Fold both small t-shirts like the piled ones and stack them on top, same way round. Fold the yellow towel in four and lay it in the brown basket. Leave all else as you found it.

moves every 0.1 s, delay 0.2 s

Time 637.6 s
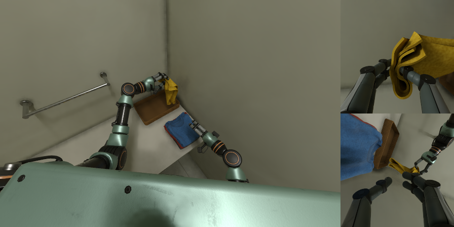C557 R532640321446524581452413494021t500480646i512519647m488519647e556622195 L493617388579518558486598490004t500510645i512489648m488489647e440623277 E505557

L496514521
L496511517500500500500
L497507511
L499503505
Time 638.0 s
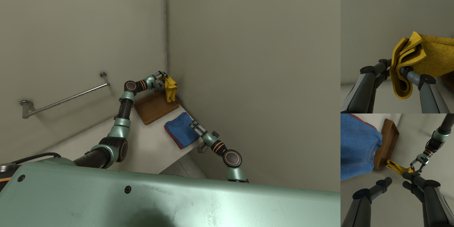C557 R532640321446524581452413494021t500480646i512519647m488519647e556622195 L493623398579517559486598490004t500510645i512489648m488489647e440619285 E505557

hold
hold
hold
hold
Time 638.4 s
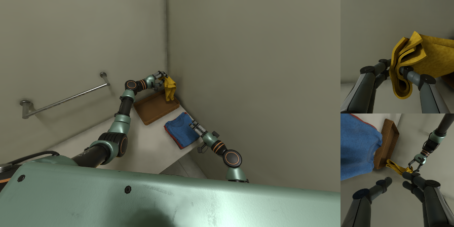C557 R532640321446524581452413494021t500480646i512519647m488519647e556622194 L492625402579517559486598490004t500510645i512489648m488489647e440617288 E505557

hold
hold
hold
hold
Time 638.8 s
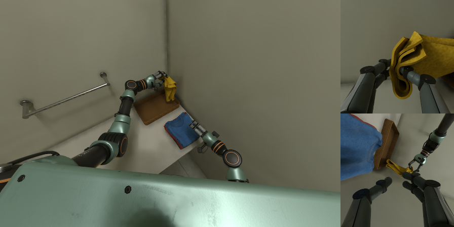C557 R532640321446524581452413494021t500480646i512519647m488519647e556622194 L492625402579517559486598490004t500510645i512489648m488489647e440617288 E505557

hold
hold
hold
hold
